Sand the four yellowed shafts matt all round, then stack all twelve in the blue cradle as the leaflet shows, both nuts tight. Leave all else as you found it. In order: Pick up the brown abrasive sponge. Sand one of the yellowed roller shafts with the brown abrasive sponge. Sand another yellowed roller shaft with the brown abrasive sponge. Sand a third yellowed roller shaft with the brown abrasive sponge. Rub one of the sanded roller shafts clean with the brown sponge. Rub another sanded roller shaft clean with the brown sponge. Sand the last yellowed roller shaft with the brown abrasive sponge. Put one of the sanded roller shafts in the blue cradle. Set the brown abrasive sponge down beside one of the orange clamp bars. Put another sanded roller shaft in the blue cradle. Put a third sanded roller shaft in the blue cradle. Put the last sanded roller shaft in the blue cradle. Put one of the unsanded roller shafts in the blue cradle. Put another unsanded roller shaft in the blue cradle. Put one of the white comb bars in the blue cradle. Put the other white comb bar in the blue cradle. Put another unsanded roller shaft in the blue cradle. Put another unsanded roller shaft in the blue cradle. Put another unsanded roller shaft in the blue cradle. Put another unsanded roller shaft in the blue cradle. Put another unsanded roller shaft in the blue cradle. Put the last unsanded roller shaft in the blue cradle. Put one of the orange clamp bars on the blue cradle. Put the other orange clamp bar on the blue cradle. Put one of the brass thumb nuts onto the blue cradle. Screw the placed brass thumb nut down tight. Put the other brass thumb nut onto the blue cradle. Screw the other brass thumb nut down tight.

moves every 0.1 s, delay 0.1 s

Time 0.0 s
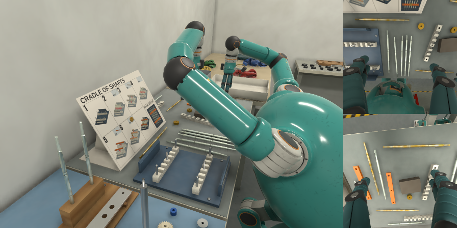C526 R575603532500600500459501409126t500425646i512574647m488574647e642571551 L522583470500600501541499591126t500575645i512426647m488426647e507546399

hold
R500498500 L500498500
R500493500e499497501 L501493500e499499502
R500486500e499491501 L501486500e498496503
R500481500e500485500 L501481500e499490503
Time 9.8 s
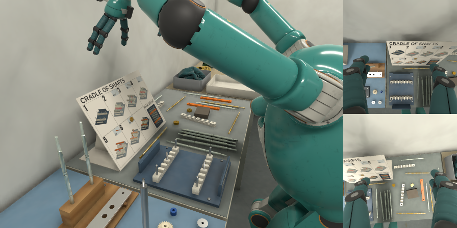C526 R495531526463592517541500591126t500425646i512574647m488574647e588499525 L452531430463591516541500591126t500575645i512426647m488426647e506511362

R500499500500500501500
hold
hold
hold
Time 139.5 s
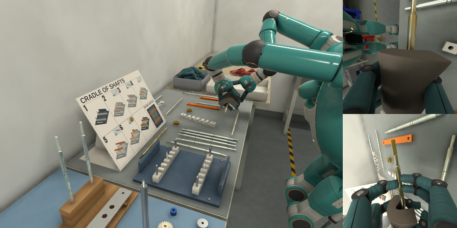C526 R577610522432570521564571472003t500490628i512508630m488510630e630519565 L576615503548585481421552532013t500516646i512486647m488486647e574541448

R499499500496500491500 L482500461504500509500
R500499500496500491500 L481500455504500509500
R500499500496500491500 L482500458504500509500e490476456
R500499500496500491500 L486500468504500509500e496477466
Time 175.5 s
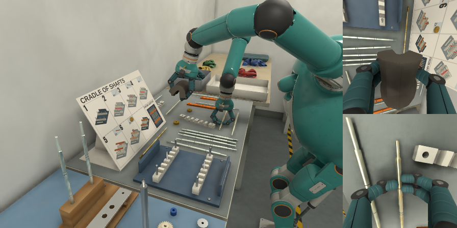C526 R568642504500600500406500535003t500489629i512510630m488509630e596525541 L508586467474596510410473535025t500522646i512480647m488480647e564511401

hold
hold
R500497500
R500493500
R500484500
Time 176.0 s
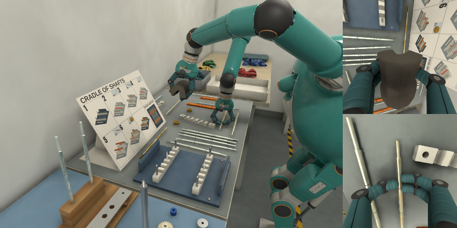C526 R568641504500600500406500535003t500490629i512510630m488509630e596524541 L508586467474596510410473535025t500522646i512480647m488480647e564511401

R500476500500499500500
R500469501501496501500
R500467503501491501500
R499473508502480503500e510481512
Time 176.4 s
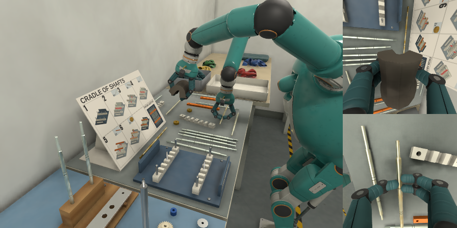C526 R568631504499600500405499531003t500490629i512510630m488509630e600515545 L508586467474596510410473535025t500522646i512480647m488480647e564511401

R499482513504468505500e509483511
R499488517506460507500e509486510
R499491518507457507500e509487510
R499492518509456507500
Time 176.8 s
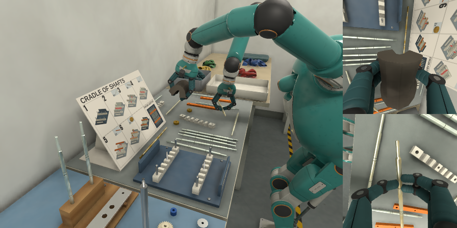C526 R567623510489599503402490481003t500490629i512510630m488509630e604509550 L508586467474596510410473535025t500522646i512480647m488480647e564510402

R499492518511456506500
R500492519513456506500e508495518
R500492519514457506500e508497520
R499492519515457505500e508499521
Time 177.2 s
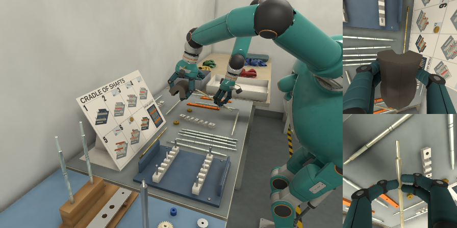C526 R566620518476597506436489424003t500490629i512510630m488509630e607506557 L508586467475596510410473535025t500522646i512480647m488480647e564511401

R499492518516457505500e508498517 L501500501
R499493518518458504500e508498517 L506502505499500497500
R499492518519459504500e508501518 L512504512497500493500
R500494519521459504500e508500516 L523510522494500486500
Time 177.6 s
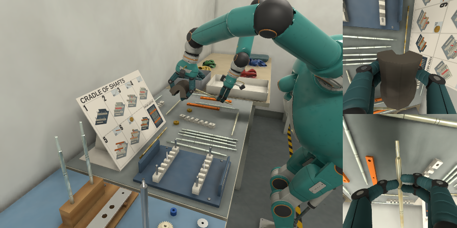C526 R565616526463593510496509400003t500490629i512509630m488509630e611506566 L510586468477597509409476535025t500522646i512480647m488480647e563510405

R499492519522460504500e509500517 L533510533492500481500
R499492519523461503500e509503519 L539513538491500477500
R499492519524462503500e510504521 L541514540491500476500
R499494518524463502500e510505520 L540515539491500476500
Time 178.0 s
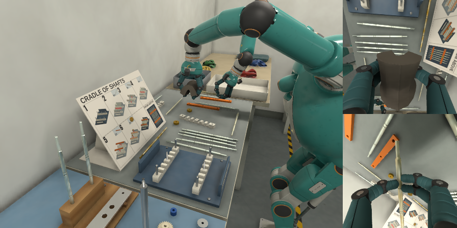C526 R564613534453587513545536418003t500490629i512509630m488509630e614506571 L522591480502600499407502536026t500522646i512480647m488480647e559512419

R499495517524467502500e509504518 L537514536491500478500
R499494513519475502500e508504515 L528509527494500484500
R500496507512484501500e506505513 L518506517497500490500
R500498503 L508503507498500495500
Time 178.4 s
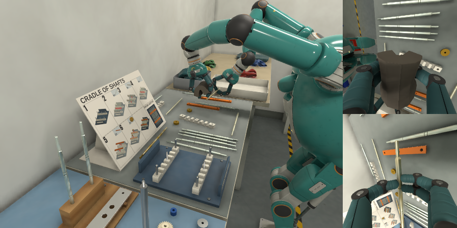C526 R563610541442580515574559467003t500490629i512509630m488509630e618509580 L539596496534593487413537534026t500522646i512480647m488480647e556523442

R500499501501498501500
L500501499
hold
hold
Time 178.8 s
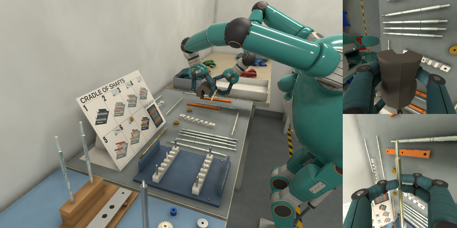C526 R563610542441579515574561472003t500490629i512509630m488509630e618509581 L541597497537592486414540533026t500522646i512480647m488480647e556524443

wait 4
L500500501
L502501506
L505503512
R500500500 L509506522
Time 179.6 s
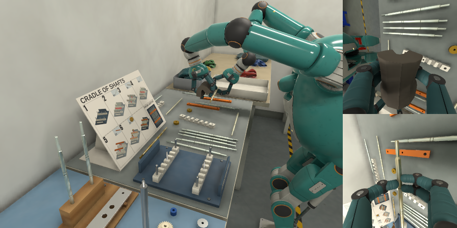C526 R563610542441579515574561471003t500490629i512509630m488509630e618509581 L541597498537592486414539533026t500522646i512480647m488480647e556524445

L512507531
L514508536
L514508534
L511506526
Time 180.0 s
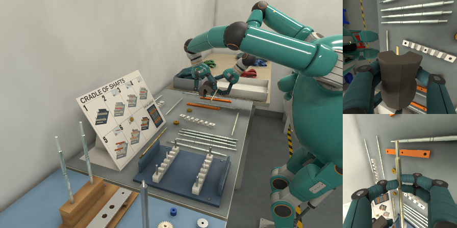C526 R563610542441579515574560471003t500490629i512509630m488509630e618509581 L546600512537592485414540533026t500522646i512480647m488480647e559529457

L506504516
L503502507
hold
hold
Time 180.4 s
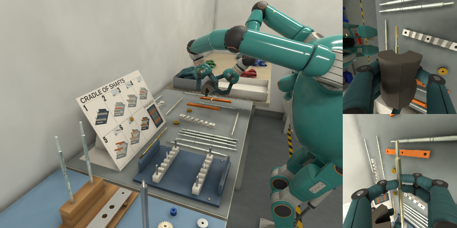C526 R563610542441579515574561471003t500490629i512509630m488509630e618509581 L549602518537592485414540533026t500522646i512480647m488480647e560531461

hold
hold
R499499500502501499500 L502505499
R499499500503502498500 L505510498
R500499499502502499500 L507515496
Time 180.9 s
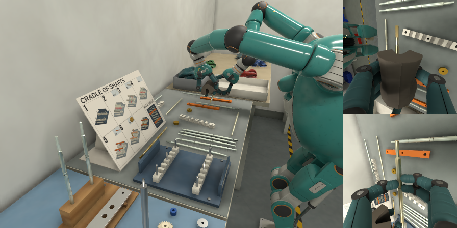C526 R563610542442580516575560472003t500490629i512509630m488509630e618509580 L549603518537592486414539533026t500522646i512480647m488480647e560531461

Rt500517487i500485491m500484489 L508518496
R500500500500500500500 L509520497
L508519498t500496499i500503499m500503499
L506514498t500489496i500508497m500508497
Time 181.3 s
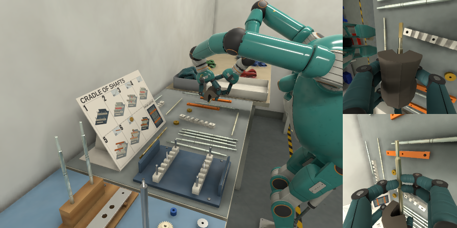C526 R563610542443580519575560472003t500489629i512509630m488509630e617508578 L553611516537592486414539533026t500523646i512480647m488480647e558534459

L504509498t500482493i500514495m500514495
L502505499t500477490i500517493m500517493
R500499500 L501503499t500482492i500514495m500514495
L501502500t500490496i500508497m500509497
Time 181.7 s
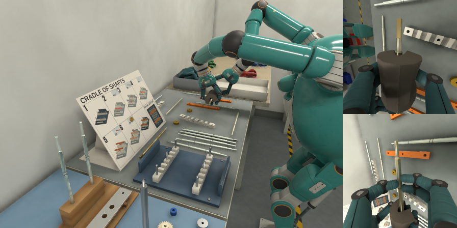C526 R563610542443580519575560472003t500489629i512509630m488509630e617508578 L554615516537592486414539533000t500508640i512491643m488491643e558535459

L501502500t500498501i500503501m500503501
Lt500502503i500499502m500499502
L501501499t500504503i500498502m500498502
Lt500503502i500498501m500498501
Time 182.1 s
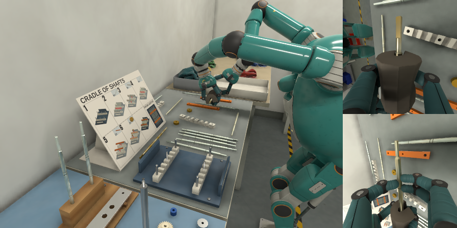C526 R563610542443580519575560472003t500489629i512509630m488509630e617508578 L555616516537592486414539533000t500508642i512492644m488492644e558535459

Lt500502501i500499501m500499501
Lt500501501i500499501m500499501
Lt500500501
Lt500500501i500500501m500500501
L499500499t500498500i500501500m500501500
R501500500501500503500 L497501492499500497500t500494498i500504499m500504499
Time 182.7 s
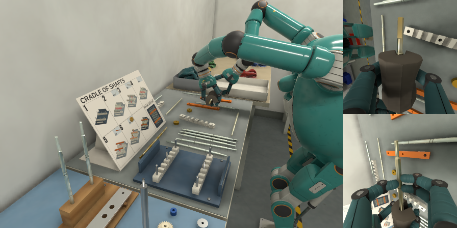C526 R563610542443580519575560472003t500489629i512509630m488509630e617508578 L555616515537592486414539533012t500515646i512487646m488487647e558535459

R501500500503500507500 L495501482498500493500t500490496i500508497m500508497
R501501500503500508500 L492501475497500491500m500507497e495504488
R500500500503500509500 L490499471497500492500t500493497i500505498e493504487
R501500501503500509500 L491499472496500492500t500496499m500503499e494508487
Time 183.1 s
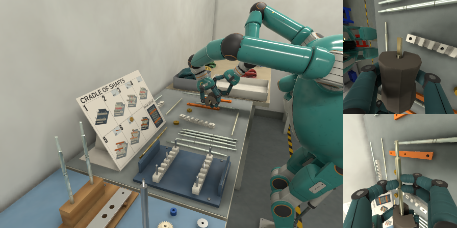C526 R563610542435573522569568475003t500489629i512509630m488509630e614512578 L553616507545587483419549532003t500510643i512491645m488490645e555537454

R501500500503500508500 L493499478496500492500t500498500i500501500m500502500e496510492
R501500500502500506500 L500499500498500494500e502510508
R501501500501500503500 L509500523499500496500m500502500
R500499500501500502500 L516499540t500499500m500502500
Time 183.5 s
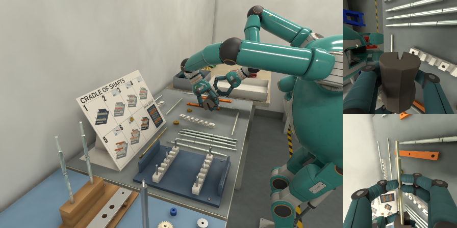C526 R563610542429566524562575477003t500489629i512509630m488509630e612515577 L551616501554582479424557529004t500511644i512490645m488490645e555541453

L520501547499500499500i500501500m500501500
R500500499500499502500 L518500544499500499500t500499500i500500501m500501500
L514500536t500499500m500501500
R500500500499500498500 L504500511501500502500
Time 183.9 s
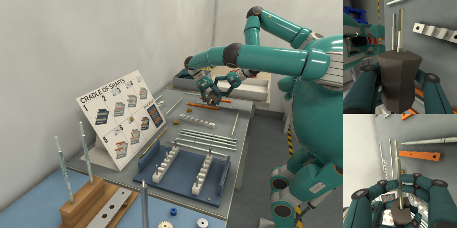C526 R563610542427563525559577478003t500489629i512509630m488509630e611516577 L559615521556580478425560529007t500513645i512488646m488489646e565550474

R499499499498500495500 L493500483502500505500t500499500m500501500
R499498499497500494500 L484500462503500507500
R500499500497500493500 L481502453503500507500
R500499501497500493500 L481501455503500507500t500498499i500501499e482473453
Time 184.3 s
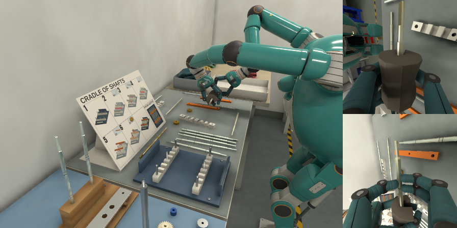C526 R563610542431569523565572476003t500489629i512509630m488509630e614513577 L555616513550585481421553531010t500514646i512487647m488488647e557540458

R500499501497501493500 L484500462503500507500
R500499501497501492500 L494500487503500507500
R499498500496500492500 L505499517503500508500
R500500501496500492500 L514501539502500508500i500502500
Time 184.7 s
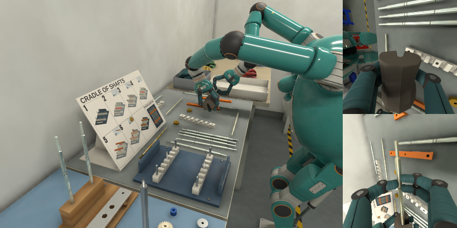C526 R563610542440577521573563473003t500489629i512509630m488509630e616509578 L550616503540590485416543533011t500515646i512487646m488488647e555533450

R500500501496500493500 L517501548503500508500t500496499
R500499500496500493500e506497505 L517500545503500508500i500504499m500503499
R499498499497500492500e505500506 L514500537503500508500i500504499
R499499499497500492500 L504500513504500508500t500497499i500503499m500502499
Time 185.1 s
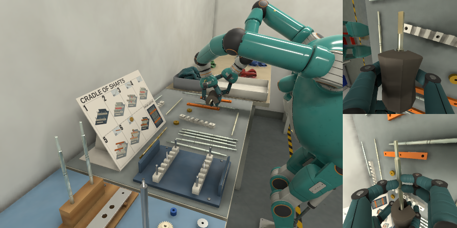C526 R563610542450585517579553470003t500489629i512509630m488510630e619508580 L557616521529595488411531534010t500514646i512487647m488488647e561532463

R499500499496500492500 L492501484504500508500
R498499500496500492500 L483500462503500508500m500501500
R499499501497500492500e502502504 L480501453503500508500e491476458
R500500502497500492500 L482501455503500508500
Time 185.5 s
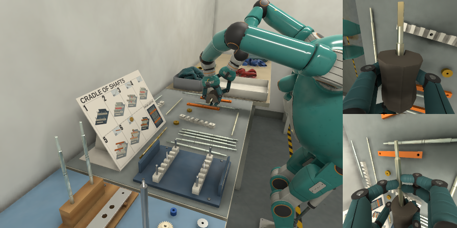C526 R563610541459590512585543469003t500489629i512509630m488510631e619507580 L554616516518598493409520535010t500514646i512488646m488488646e559526455

R500500502496501492500e501506506 L485500463503500508500
R499499501496501492500 L494500488503500508500t500498500
R500500501496500492500 L505500517503500508500i500501500
R500501501496500492500 L513501538503500508500
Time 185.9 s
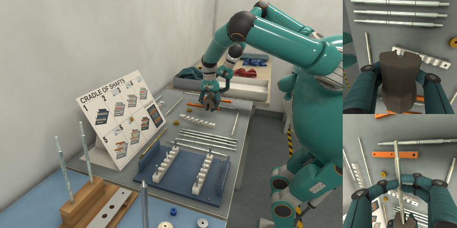C526 R563610542471595508589530467003t500489629i512509630m488510631e620509582 L547617502506600498407507536010t500514646i512488646m488487647e558518442

R499500501496500492500 L517499548503500509500
R499500500497500492500 L517499546503500509500
R499499499497500493500 L514500539503500508500
R499499498497501495500 L509500524503500505500
